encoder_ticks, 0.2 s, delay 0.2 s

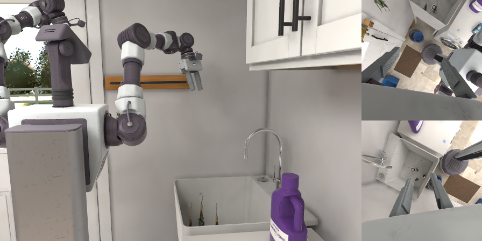R joints 154 -2 136 78 -24 88 74, 379 -491 871, -26 -21 -94, -65 76 1, 40. L joints 162 13 -134 65 79 103 43, 356 20 1009, 13 -31 -94, -96 -28 -4, 104. Torso joints 810. Camera -876 -302 932, 98 -9 -15, -9 -100 -1
3806,2021,3594,2934,1776,3048,2894,40,3887,2197,522,2789,2949,3220,2532,104,810

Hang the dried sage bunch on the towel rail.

3751,2086,3617,2984,1922,2889,2853,40,3887,2197,524,2788,2946,3222,2530,104,810
